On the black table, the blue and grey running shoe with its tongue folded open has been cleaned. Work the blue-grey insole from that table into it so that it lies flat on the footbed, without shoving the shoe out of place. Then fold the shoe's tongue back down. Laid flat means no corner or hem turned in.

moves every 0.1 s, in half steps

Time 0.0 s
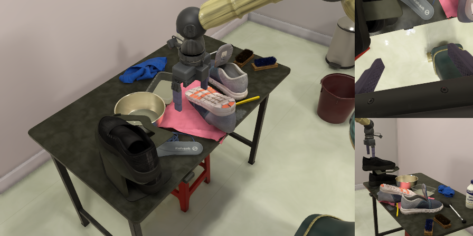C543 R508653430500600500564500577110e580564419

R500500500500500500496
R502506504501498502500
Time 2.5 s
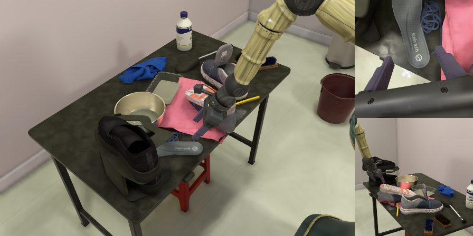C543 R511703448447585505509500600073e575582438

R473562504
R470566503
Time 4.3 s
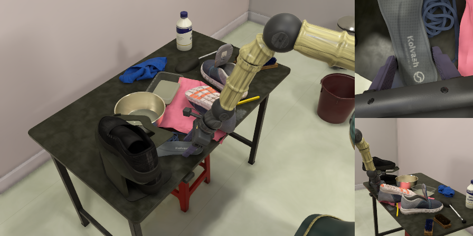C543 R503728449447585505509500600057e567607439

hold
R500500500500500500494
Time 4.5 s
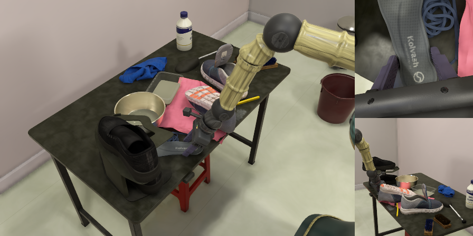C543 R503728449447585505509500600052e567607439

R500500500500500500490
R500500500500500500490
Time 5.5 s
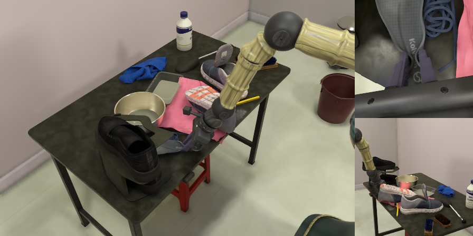C543 R503726449446584505509500600018e567606439

hold
R503512501499500498497
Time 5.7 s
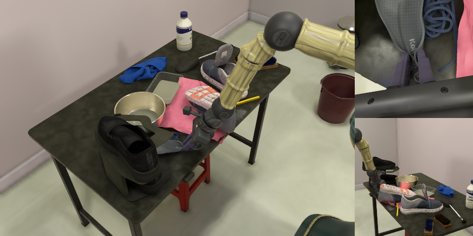C543 R503726449446584505509500600014e567606439

hold
R504512498501500497497
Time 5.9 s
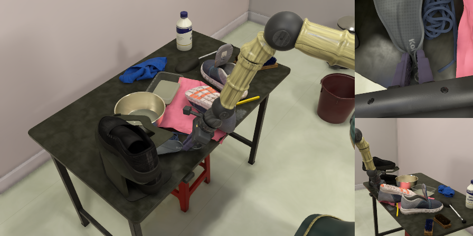C543 R503726449446584504509500600012e568606440

hold
R504512498499500498497
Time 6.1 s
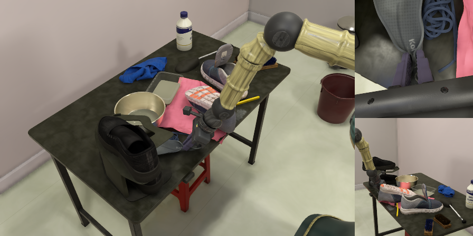C543 R503726449446584505509500600010e567606439

R504512498498500496500
hold
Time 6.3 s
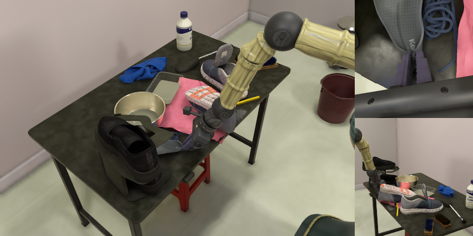C543 R503726449446584505509500600010e567606439

hold
R504512500499500498497
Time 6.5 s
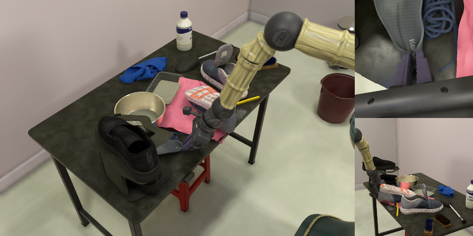C543 R503726449446584505509500600007e567606439

hold
hold
hold
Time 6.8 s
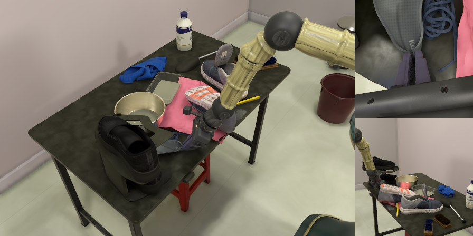C543 R503726449446584504509500600007e568606439

R511494499499500494500
R520474500498500487500
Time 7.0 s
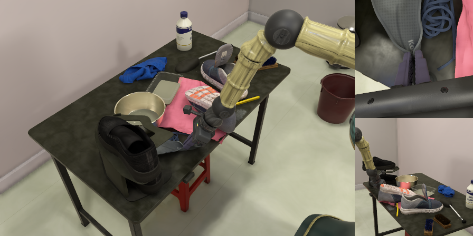C543 R504725449448585504509500600007e568605439

R523454502499500483500
R522440505499500478500
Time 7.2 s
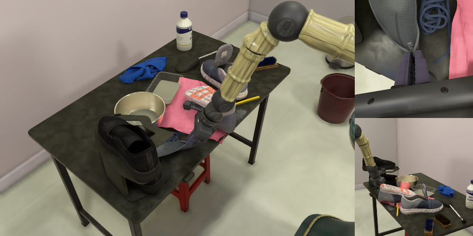C543 R507719449454589504509500600007e569599440

R524428509498500472500
R525418510496500464500
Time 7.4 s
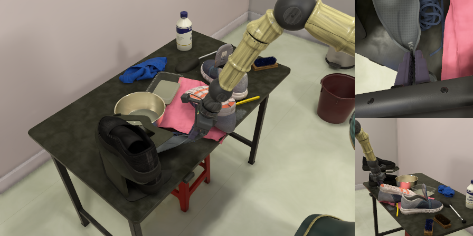C543 R509711450464593503509500600007e572592441

R525412515497500461500
R523410516496500460500
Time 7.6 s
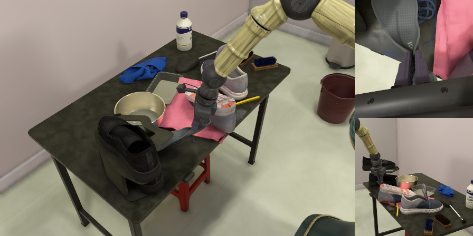C543 R512702452478598502509499600006e575586443

R521410517495500461500
R518408520495502462500
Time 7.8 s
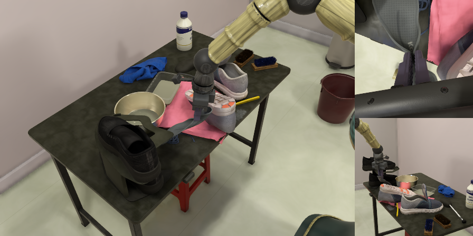C543 R514692454492600500509500600006e577583443

R517406527497508470500
R515402533498512477500
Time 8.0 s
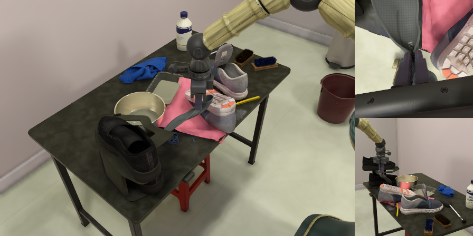C543 R516681457502600500512500599006e578581443

R518398542499518485500
R522400552501520488500
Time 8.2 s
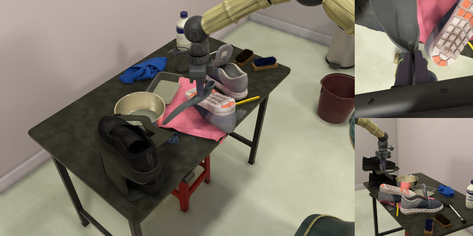C543 R518670462507600499519499598006e580577443

R536412558507520488500
R551426566513520485500e524472509
